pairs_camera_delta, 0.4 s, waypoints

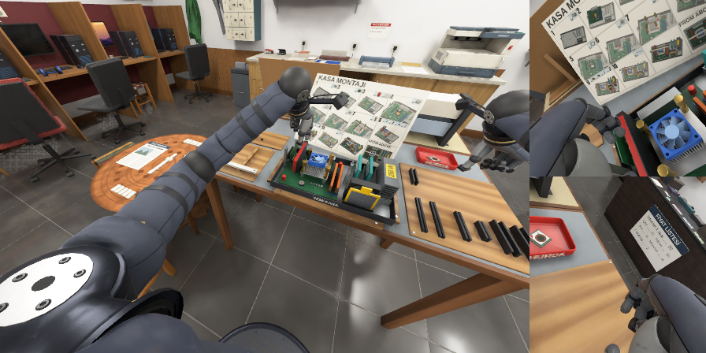R 613 -17 521, -1 73 68, 99 -9 11, 25, tips 17 19 106, 16 75 108, 6 44 74, -10 40 66, -21 39 60. L 125 -119 587, 1 73 68, -41 63 -66, 42, tips 15 -18 124, 23 -76 125, 6 -75 125, -10 -40 66, -21 -39 59. Base. Camera 1262, 0 -73 -68

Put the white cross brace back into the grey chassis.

R: position x=+0 y=+0 z=+0 rotation rx=+0.0 ry=-0.1 rz=-0.1 grip=+1 thumb thumb_x=+0 thumb_y=+0 thumb_z=+0 index index_x=+0 index_y=+1 index_z=+0 middle middle_x=+0 middle_y=+0 middle_z=+0 ring ring_x=+0 ring_y=+0 ring_z=-1 little little_x=+0 little_y=+0 little_z=+0 | L: position x=-142 y=+10 z=+37 rotation rx=-0.6 ry=+0.1 rz=+0.7 grip=-5 thumb thumb_x=+0 thumb_y=-3 thumb_z=+0 index index_x=+0 index_y=+3 index_z=+0 middle middle_x=+0 middle_y=+3 middle_z=+0 ring ring_x=+0 ring_y=-1 ring_z=+0 little little_x=+0 little_y=+0 little_z=+1 | base forward=+0 left=+0 turn_left=+0.0
